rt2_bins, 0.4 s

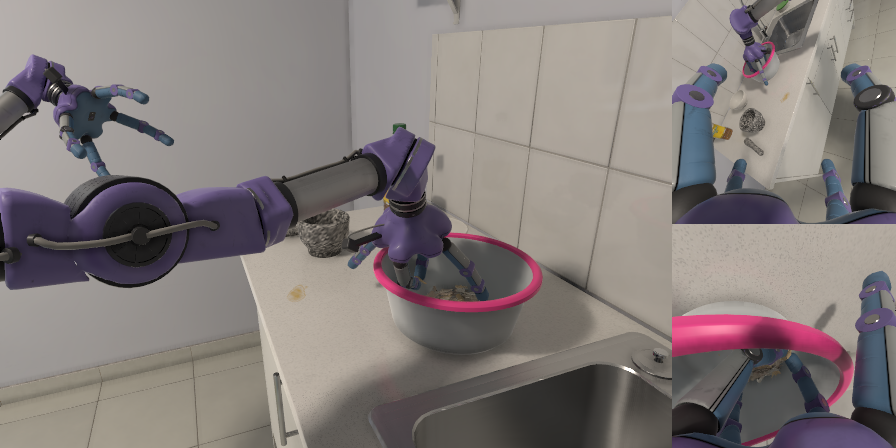R 820 -598 973, 36 0 -93, 93 -7 36, 3, tips 0 -6 177, 132 0 169, 0 16 178, -121 0 174. L 738 1 1215, -4 -87 -50, -100 -1 10, 195, tips 0 110 179, 110 0 179, 0 -110 179, -110 0 179. Camera 85 -793 1386, 84 41 -37, 42 -90 -4

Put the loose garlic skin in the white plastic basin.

0 128 128 128 128 128 128 212 128 113 129 135 128 122 128 140 129 116 128 121 128 128 128 128 128 128 0 128 128 128 128 128 128 128 128 128 128 128 128
